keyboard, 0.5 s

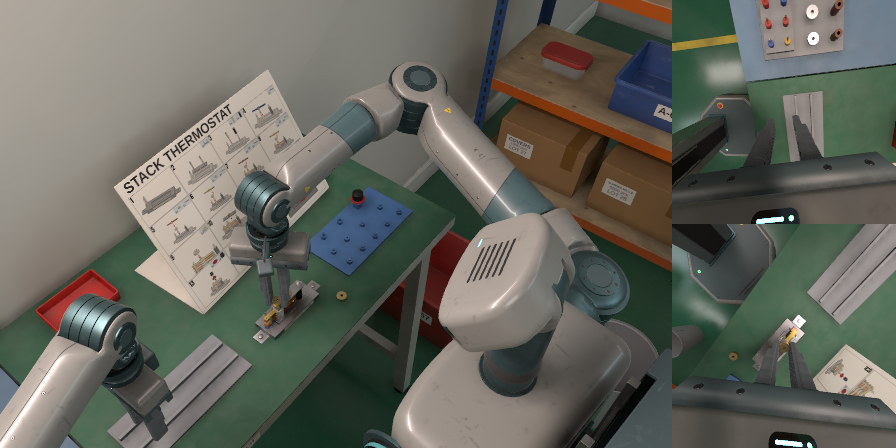R -117 955 679, 0 100 0, -99 0 11, 18. L -290 909 418, 1 100 0, -80 1 60, 33. Base. Camera 1026, -1 74 67, 100 1 0

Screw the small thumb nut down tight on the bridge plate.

R> a1 e61 x8
